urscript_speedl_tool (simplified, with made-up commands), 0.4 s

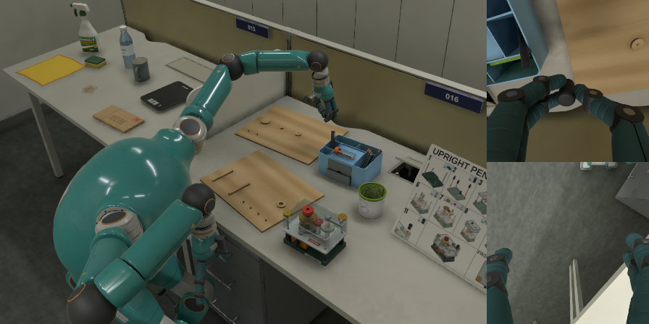R -147 970 874, 0 100 0, 28 0 96, 126, tips 0 -75 146, 12 74 147, -12 74 147. L 227 1041 1669, 16 98 9, -55 1 84, 7, tips 0 14 145, 12 -10 146, -12 -11 146. Base. Camera 1196, -4 59 81, 100 7 0

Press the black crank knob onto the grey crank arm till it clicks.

right: speedl(in_tool([0.000, 0.000, 0.000, 0.00, 0.00, 0.00]), a=5)
right: rq_move(0)
right: set_thumb([0.000, 0.000, 0.000])
right: set_index([0.000, 0.000, 0.000])
right: set_middle([0.000, 0.000, 0.000])
left: speedl(in_tool([0.117, -0.191, -0.081, 0.08, 0.02, 0.44]), a=5)
left: rq_move(255)
left: set_thumb([0.000, 0.000, 0.000])
left: set_index([0.000, 0.000, 0.000])
left: set_middle([0.000, 0.000, 0.000])
set_base([0.000, 0.000, 0.000])
